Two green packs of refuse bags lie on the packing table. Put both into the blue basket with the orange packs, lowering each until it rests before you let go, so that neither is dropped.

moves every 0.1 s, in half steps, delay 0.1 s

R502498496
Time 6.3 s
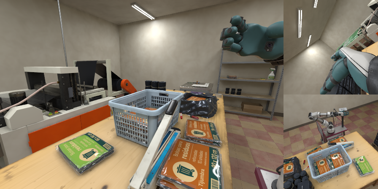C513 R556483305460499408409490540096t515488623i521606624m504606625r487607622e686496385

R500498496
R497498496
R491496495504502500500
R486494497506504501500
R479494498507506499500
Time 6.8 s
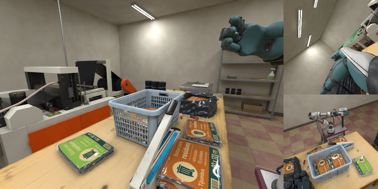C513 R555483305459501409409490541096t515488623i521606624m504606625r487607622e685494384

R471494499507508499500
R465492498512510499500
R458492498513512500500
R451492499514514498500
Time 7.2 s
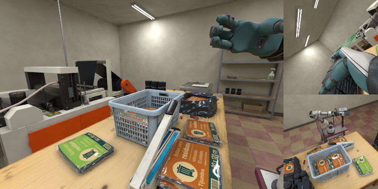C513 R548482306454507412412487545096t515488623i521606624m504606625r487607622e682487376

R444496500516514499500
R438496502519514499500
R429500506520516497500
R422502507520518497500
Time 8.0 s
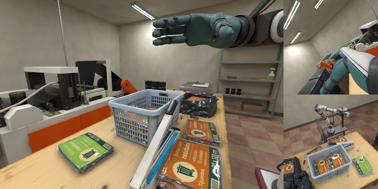C513 R520485310438530428422477558096t515488623i521606624m504606625r487607622e667469352

R398532528527518491500
R394540535525518491500
R395546542525516491500
R395554551525516491500
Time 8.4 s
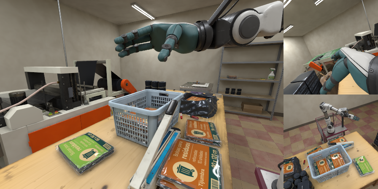C513 R496493319432548445428471563096t515488623i521606624m504606625r487607622e642461334

R394562557526516489500
R394574565525516486500
R399580574525514486500
R405586579523514487500
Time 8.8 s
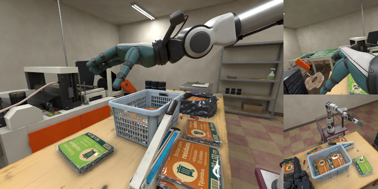C513 R476506330432561460431466564096t515488623i521606624m504606625r487607622e623461327

R408594585521514486500
R417600585522512484500
R425604592520510483500
R436606588519510485500
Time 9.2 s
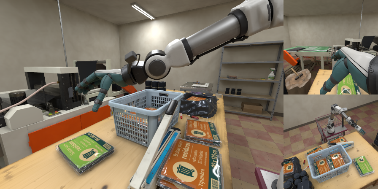C513 R456529350438575478433463564096t515488623i521606624m504606625r487607622e591469325

R444608590517510484500
R453608586515508485500
R463606589513508484500
R470604584512506486500
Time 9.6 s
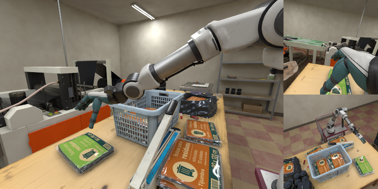C513 R446549367445583489433464564096t515488623i521606624m504606625r487607622e575477327

R476602580512506486500
R483596577511506488500
R489590569508504489500
R495582563506504489500
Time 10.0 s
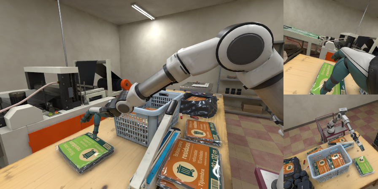C513 R441571385454589498431466564096t515488623i521606624m504606625r487607622e560490333

R498572555505504491500e462546534
R500564547506504492500e466542530
R502552539505502494500e475536523
R503542529503500495500
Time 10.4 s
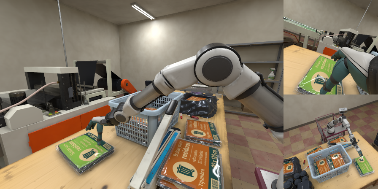C513 R440589398461592503431469565096t515488623i521606624m504606625r487607622e551501341

R504532522503502495500
R502518514
R500506504
R502498501500500500500
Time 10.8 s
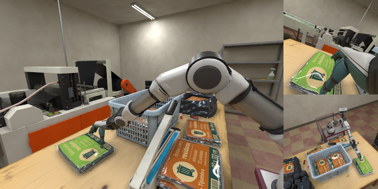C513 R440596402464593504430470565096t515488623i521606624m504606625r487607622e549504343

hold
hold
R501496498
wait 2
R504494497
hold
R502494496
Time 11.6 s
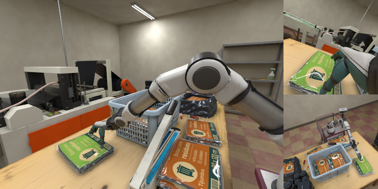C513 R441595402464593504430470565096t515488623i521606624m504606625r487607622e549504343

hold
R501496498
R501498498
R503518495
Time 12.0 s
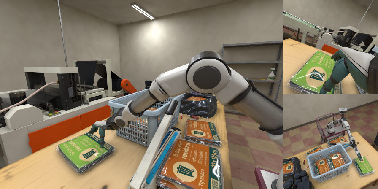C513 R441595402464593504430470565096t515488623i521606624m504606625r487607622e549504343

R503542490500498500500
R504572484498496499500
R505590482499496497500
R503582486
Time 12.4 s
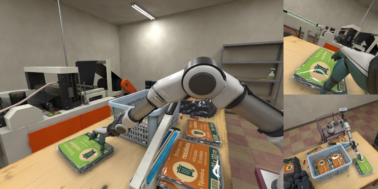C513 R441609400465593503429471564096t515488623i521606624m504606625r487607622e544510343

R503562490500498500500
R504536497
R503524499
hold
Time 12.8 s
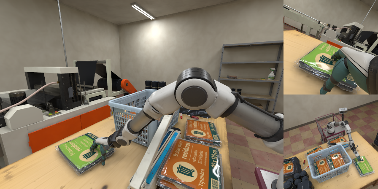C513 R441619399465594502428471563096t515488623i521606624m504606625r487607622e541515342

R501500498
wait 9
Rm500499500
hold
hold
hold
hold
hold
hold
Rm500500501
hold
R501496498496500498500
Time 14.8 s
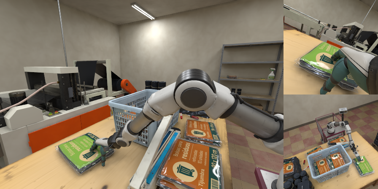C513 R441619399464593503428471563096t515488623i521606624m504607625r487607622e541516342

R498488499490498488500m500499500
R492478503487496482500
R483478511489496486500
R478488516
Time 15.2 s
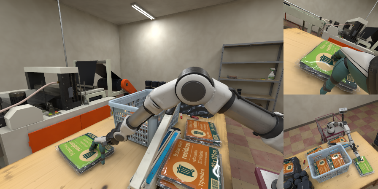C513 R440617399473596495425482564096t515488623i521606624m504606626r487607622e544515352

R485496512
Rm500501500
Rm500503499
hold
hold
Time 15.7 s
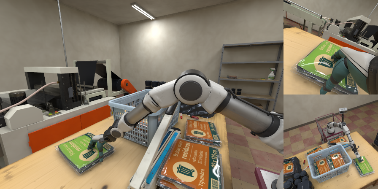C513 R438617401474596495425483563096t515488623i521606624m504605625r487607622e544516355

Rm500504500
Rt500504501i500495501m500496500r500495500
Rm500495500
Rt500506501i500493501r500495500
Rt500507500i500494500m500495500r500495500
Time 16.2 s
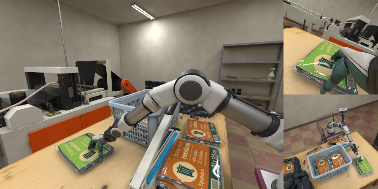C513 R438617401474596495425483563096t515491624i521601625m504603625r488603622e544516355

Rt500506500m500495500r500495500
Rt500505500i500496500m500495500r500495500
Rt500506500i500495500m500495500r500495500
Rt500506500i500495500m500495500r500495500
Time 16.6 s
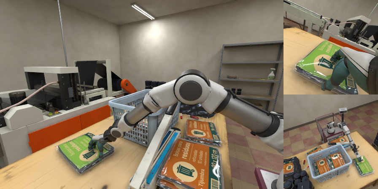C513 R438617401474596495425483563084t515498624i521595625m504599625r488597622e544516355

Rt500506500i500496500m500495500r500495500
Rt500506500i500495500m500495500r500495500
Rt500506500i500495500m500495500r500495500
Rt500506500i500495500m500495500r500495500
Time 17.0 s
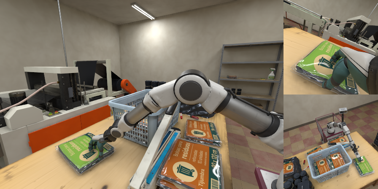C513 R438617401474596495425483563074t515503624i521587625m504597625r488591622e544516355

Rt500507500i500495500m500499500r500495500
Ri500495500r500495500
Rt500507500i500495500r500495500
Rt500502500i500495500m500499500
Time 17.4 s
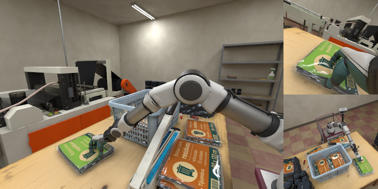C513 R437617401474596495424483563068t515506624i521581625m504598625r488588622e544516355

Ri500495500r499500500
Ri500495500
Ri500495500
Ri500495500
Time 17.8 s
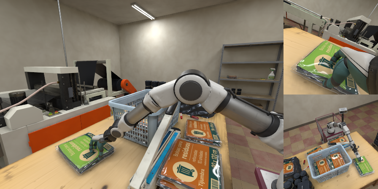C513 R438617401474596495424483563067t515505624i521576625m504598625r488589622e544516355

Ri500495500r500499500
Ri500494500
Ri500494500
Ri500494500m500499501
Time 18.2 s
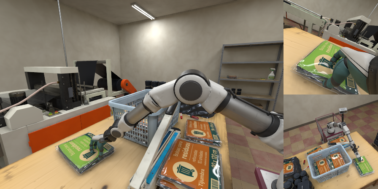C513 R438617401474596495424483563064t515505624i521569626m504599625r488590621e544516355

Ri500494500
Ri500493499
Ri500492500m501500500
Ri500492499
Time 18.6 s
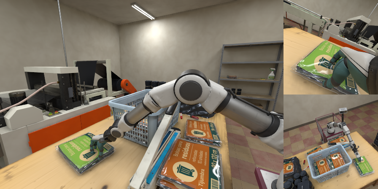C513 R438617401473596495425483563062t515505624i521565626m504599626r488590621e544516355

Ri500491499
Rt500506501i500493498
Rt501523499i499484495m500494500r500497500
Rt502539494i498476490m500489500r500495500
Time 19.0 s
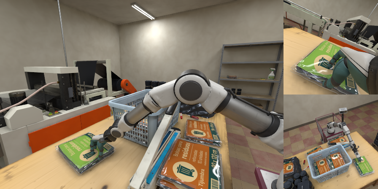C513 R438617401473596495425483563061t515505624i521562627m505599626r488589621e544516355

Rt503545488i498472487m500486499r500494500
Rt503538487i500472488m500485499r500494500
Rt503527489i501473489m500485498r500494500
Ri498472487m500486498r500494500
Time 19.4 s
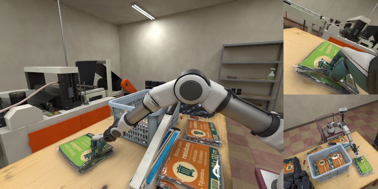C513 R437616401473596495425483563017t516538620i520551625m504588625r488582621e544516355

R502498496t503523490m500486498r500494499
R501490498502500501500t504525488m500486497r500494499
R501478498503500504500t505525488m500486497r500494499
R498460499505502507500t506525488r500495500
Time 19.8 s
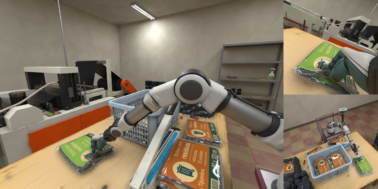C513 R437615401473596496425482563013t512538620i521550625m504582625r488576621e544515354

R497442501508502506500m500488498r500496500
R496422500511502506500t509524490i496474486m500489498r500496500
R496404503515502506500t510523490m501489497r500496500
R496400500515502506500r500496500
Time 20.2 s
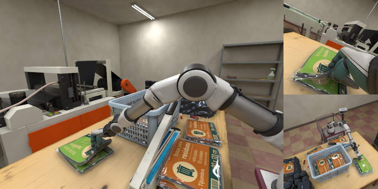C513 R437605402470595500426476563003t506544618i521546624m504578625r488571621e546511349

R494404499515502506500t513520491i497482489m501489497r500496499
R497422501512502504500t509512494i499491494r500496499
R498444499510500503500
R500470500t509513493m500497499
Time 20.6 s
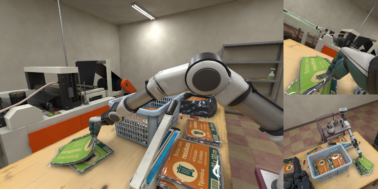C513 R435586403466594510428468562000t509553615i519534618m505567623r488570621e549503340

R501488498t509515492
Rm500497499
hold
hold
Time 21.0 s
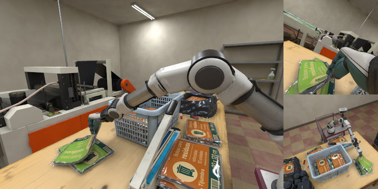C513 R435584403466593511428466561000t509553615i519534618m505567623r488569621e549503340

hold
hold
hold
hold
hold
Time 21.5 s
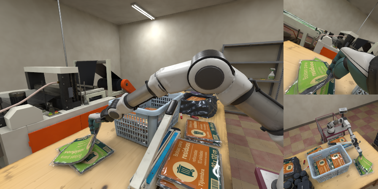C513 R435584403466593511428466561000t509553615i519534618m505567623r488569621e549503340

hold
hold
R503496499
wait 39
R500472500
R500446500503500499500
R499416502504500500500
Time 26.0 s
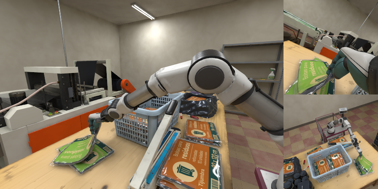C513 R435583403466593511428466561000t509553615i519534618m505567623r488569621e549503340

R498400499506500501500
R498388499506502501500
R498390499505502498500
R497392501505500498500e525476513
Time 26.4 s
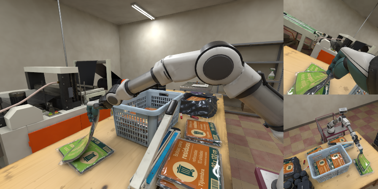C513 R435565403466593515428464560000t509553615i519534618m505566622r488569621e554496339

R499388502506500501500e523478516
R500388500506500501500e520482513
R498390499506500501500
R498408499r500495499
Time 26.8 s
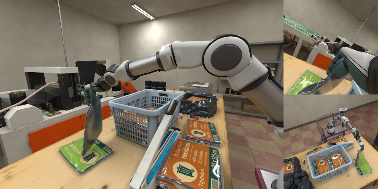C513 R434543404466592518428462559000t509553615i519534618m505567623r488569621e559492342

R500428500504500500500
R501460498
Rr501494499
hold
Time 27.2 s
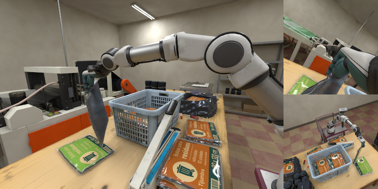C513 R433529404466592520428461558000t509553615i519533618m505566622r487568622e561490343

hold
Rr500493498
hold
hold
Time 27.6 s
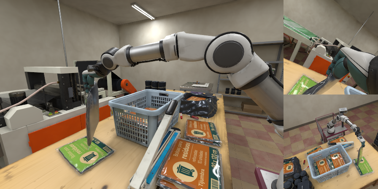C513 R433529404466592520428461558000t509553615i519533618m505566622r488568622e561490343

hold
hold
hold
hold
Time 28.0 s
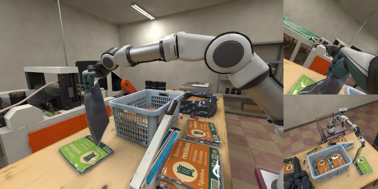C513 R433529404466592520428461558000t509553616i519533618m505565622r487567622e561490343

hold
hold
hold
hold
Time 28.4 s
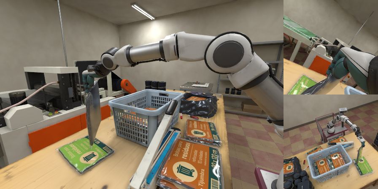C513 R433529404466592520428461558000t509553616i519533618m505565622r487567622e561490343

hold
hold
hold
hold
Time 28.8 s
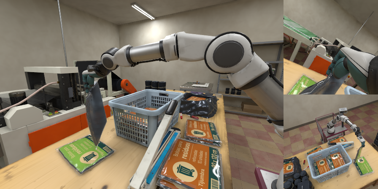C513 R433529404466592520428461558000t509553616i519533618m505565622r487567622e561490343

hold
Rr501494498
hold
hold
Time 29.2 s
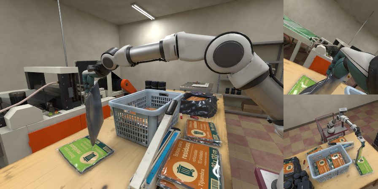C513 R433529404466592520428461558000t509553616i519533618m505565622r487567622e561490343

hold
hold
hold
hold
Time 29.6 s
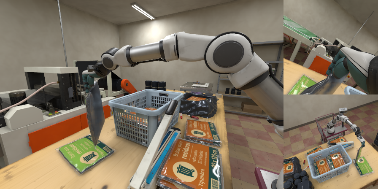C513 R433529404466592520428461558000t509553616i519533618m505565622r487567622e561490343

hold
hold
hold
hold
